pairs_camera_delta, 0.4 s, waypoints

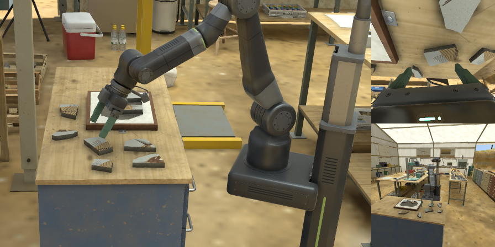R -268 8 1906, -50 84 19, 36 40 -84, 108. Base. Camera 1770, 6 -91 -41

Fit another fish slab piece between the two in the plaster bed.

position x=-9 y=+31 z=-26 rotation rx=+0.1 ry=-6.5 rz=-3.2 | base forward=+0 left=+0 turn_left=+0.0
